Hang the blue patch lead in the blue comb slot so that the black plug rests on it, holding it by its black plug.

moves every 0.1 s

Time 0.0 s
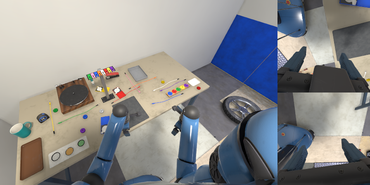C550 R565685331500600509575493566094e547652252 L483685334507599509490492599094e454647256

hold
B501498500
B502494500
B504489499
B507484498
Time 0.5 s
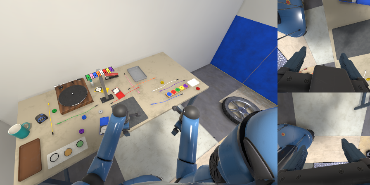C549 R566685331501600510575493566094e548652252 L483685335508599509490492599094e454647256

B509478498
B511472498
B513467497
B515462497
B517458497
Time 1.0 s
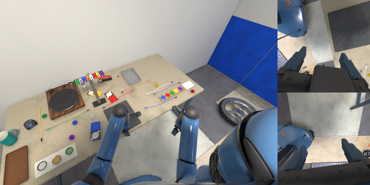C550 R565685331501600509575493566094e546652251 L483685334508599509490492599094e452647255

B519454496
B520450495
B521446495
B523442495
B524439495
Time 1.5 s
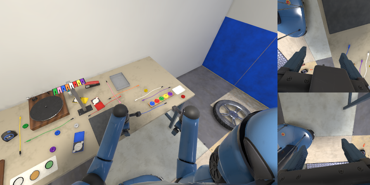C550 R565685331501600510575493566094e545652250 L483685334508599509490492599094e451647254

B525438495
B526436495
B526434495
B526433494
B527433494
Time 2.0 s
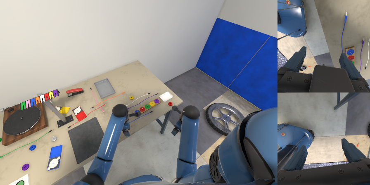C550 R565685331501600509575493566094e544652250 L483685334508599509490492599094e451647253

B527432494
B527433494
B526434495
B526435495
B525437495
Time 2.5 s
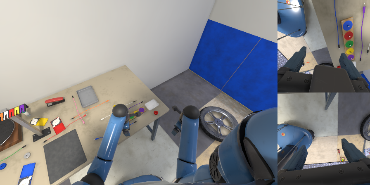C550 R565685331500600509575494566094e544652249 L483685334507599509490492599094e450647253

B524439495
B523441495
B522444495
B521449495
B519453496
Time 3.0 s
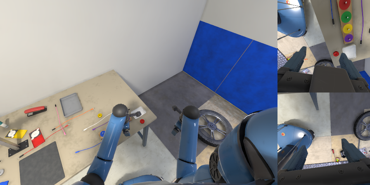C550 R565686331500600509575494566094e547652251 L482685334507599509490492599094e453647255

B518456496
B516460497
B514466497
B511471497
B509476498
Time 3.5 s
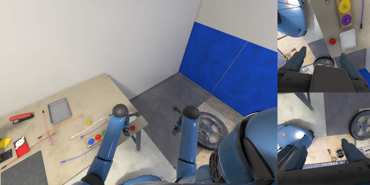C550 R565686331500600509575494566094e545652250 L482685334507599509490492599094e452647254

B508481499
B506486499
B503492499
hold
hold
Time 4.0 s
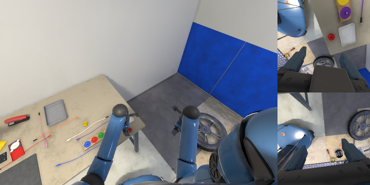C550 R565686331500600509575494566094e547652251 L482685334507599509490492599094e453647255

L492502499499511503460
L486505500498522506460
L481507501497532508460
L477509502495539509460
L475510502493542509460
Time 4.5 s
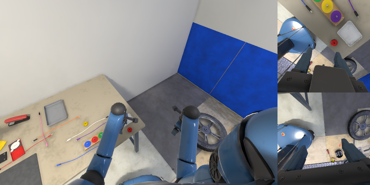C550 R565685331500600509575493566094e547652252 L473689335497600501543500590056e453647258

L474510501492543508473
L474510500490543507500
L475509500489543506500
L476510501488543505500
L478512501486543504500
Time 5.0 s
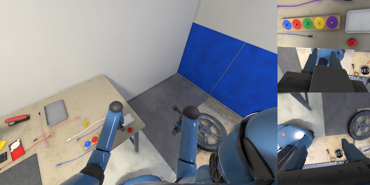C550 R565685331500600509575493566094e548652252 L460695336482598490594521528036e453645264

L480513500485543503500
L482515499484542502500
L484516498483541501500
L486518497482540500500
L488519497480539499500
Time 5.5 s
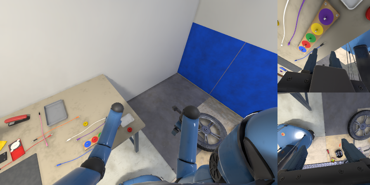C550 R565685331500600509575493566094e547652252 L450704335467592478583518448036e453642269

L491519497480537499500
L494516497484530498500
L496512497488522498500
L498506499494511499500
L499501499498503500500
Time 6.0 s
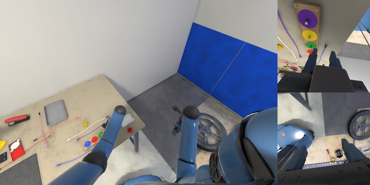C550 R565685331500600509575493566094e547652252 L448711334458587473555500416036e455639274

hold
hold
L495505494500500500492
L489511488
L484516483
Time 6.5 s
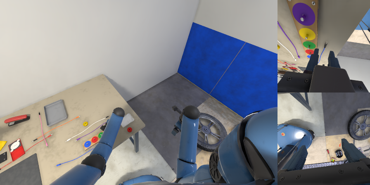C550 R565685331500600509575494566094e547652252 L444714330458587473555500416028e453641271

L482517482
L486518485500501500500
L491518490
L496517495
L499514499
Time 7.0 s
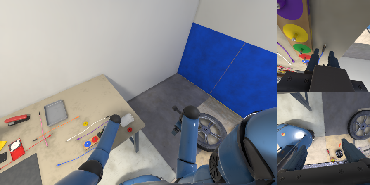C550 R565685331500600509575493566094e547652252 L439723325458587473554500416028e451643267

L500507501
L500502500
hold
hold
L500501500501500500472
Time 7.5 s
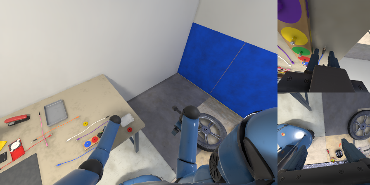C550 R565685331500600509575493566094e547652252 L439725325458587473554500416028e451643268

L500503500
hold
hold
hold
hold
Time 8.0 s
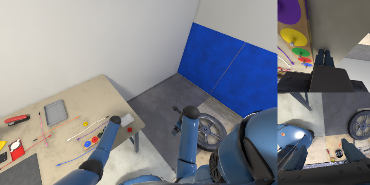C550 R565685331500600509575493566094e547652252 L439725324458587474554501416008e451643268

hold
L498490499
L496480498
L494471497501500500500
L491464495503500501500
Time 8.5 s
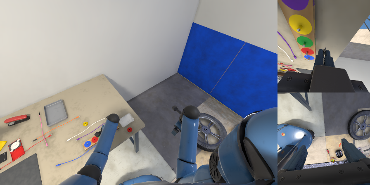C550 R565685331500600509575494566094e547652252 L437716324458587475554502416008e450645262

L486459493505499502500
L481456491507497502500
L477455489510496503500
L475455488513494505500
L474454488514493506500
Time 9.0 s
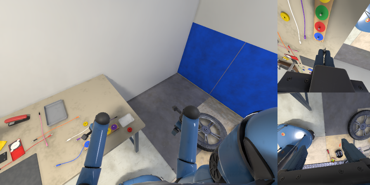C550 R565685331500600509575494566094e547652252 L426692319455589489559521422008e446650247

L474454488515492506500
L474455488516492506500
L473454488517491506500
L473454488518491506500
L474454488518491506500
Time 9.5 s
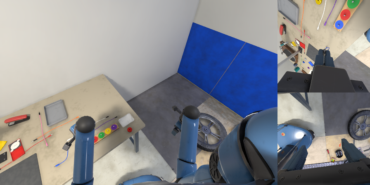C550 R565685331500600509575494566094e547652252 L411666312447584510566549443008e444652235

L474454488518490505500
L472454488518490505500
L469457489519490505500
L465461489519490504500
L459468489519490503500
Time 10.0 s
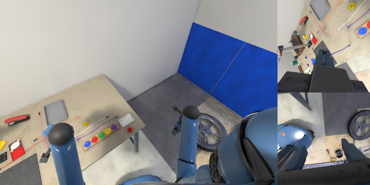C550 R565685331500600509575494566094e547652252 L394643306438574528570567477008e444652231

L454475489519491503500
L451482490517492502500
L449487490516492500500
L449491489516492499500
L449492487515493498500
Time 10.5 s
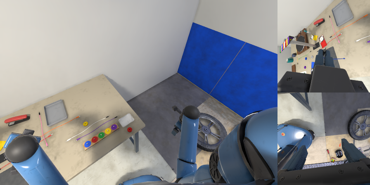C550 R565685331500600509575494566094e547652252 L367636301434564539572569510008e442652230

L449493483514494497500
L450492480513494496500
L451492478513494494500
L452493476512494493500
L452493475512494492500
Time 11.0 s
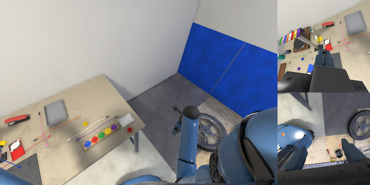C550 R565685331500600509575494566094e547652252 L340631289436560547576555533008e432651235

L453493475511494491500
L453492474510495490500
L453492474510495490500
L453492474510495489500
L452493475510495489500
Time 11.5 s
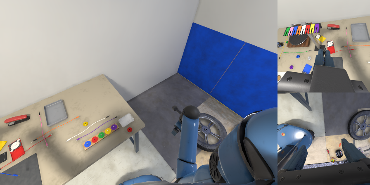C550 R565685331500600509575494566094e547652252 L314627276444563554581531549008e408645235

L452494477509495489500
L452494479508495489500
L455496484507496490500
L458498489506497491500
L461499493505497492500
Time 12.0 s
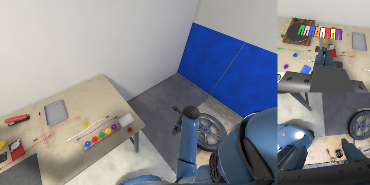C550 R565685331500600509575493566094e548652252 L288625267452565559581507558008e386631230

L463499496504497494500
L464501498502498496500
L466501500500499497500
L473501501
L481502502
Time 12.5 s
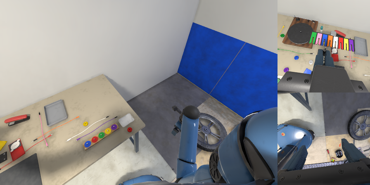C550 R565685331500600509575493566094e548652252 L271626266456567560580500560008e372617229

L491501502499500500500
L498500502
hold
hold
hold
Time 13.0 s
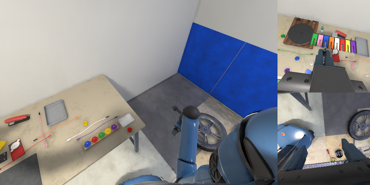C550 R565685331500600509575493566094e547652252 L269626267456567559580500560008e370614230

hold
hold
hold
hold
hold
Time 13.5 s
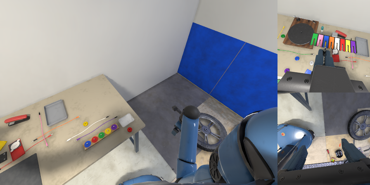C550 R565685331500600509575493566094e547652252 L269626267456567559580500560008e370614230

hold
hold
hold
hold
hold
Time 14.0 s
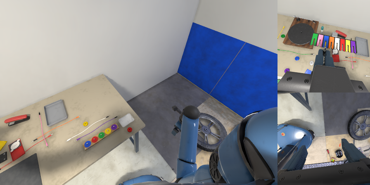C550 R565685331500600509575493566094e547652252 L269626267456567559580500560008e370614230

hold
L499504503
L497510507
L496515510
L495516511500501500500
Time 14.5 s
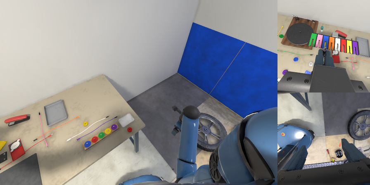C550 R565685331500600509575493566094e547652252 L268631270456567560580500559008e370614231

L495514511
L494509511
L493505511
L493502510
L493500510
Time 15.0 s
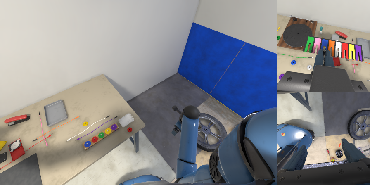C550 R565685331500600509575493566094e547652252 L264635276457567560581500559008e368611234

L493501510
L493501509
L494502507
L497503504
L499504502
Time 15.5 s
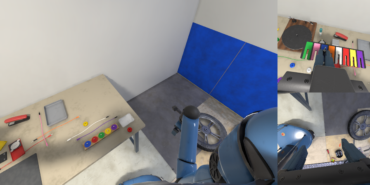C550 R565685331500600509575493566094e548652252 L262636280456567560581500559008e366607236

hold
hold
hold
L500500500500500500540
hold
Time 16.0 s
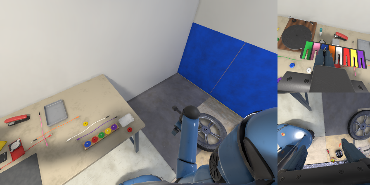C550 R565685331500600509575493566094e547652252 L261637280456567560581500559008e366607236

hold
hold
hold
hold
hold
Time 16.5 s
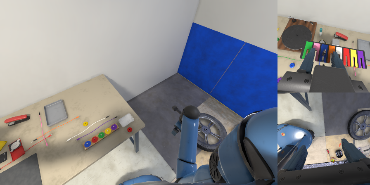C550 R565685331500600509575493566094e547652252 L261637280456567560581500559048e366607237

hold
L502497497
L506491492
L511484486
L515478480
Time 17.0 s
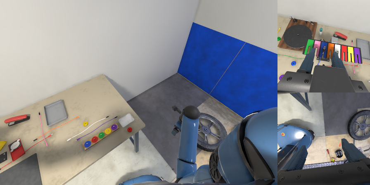C550 R565685331501600509575493566094e548652252 L265632276456567560581500559048e368610235

L518474476
L519471475
L518472476
L514478480
L509486487
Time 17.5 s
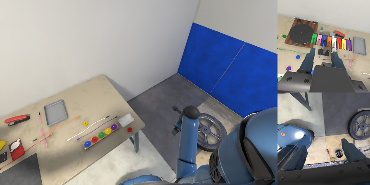C550 R565685331500600509575493566094e547652252 L273619264456567560581500559048e371615229

L504493495
hold
hold
hold
hold
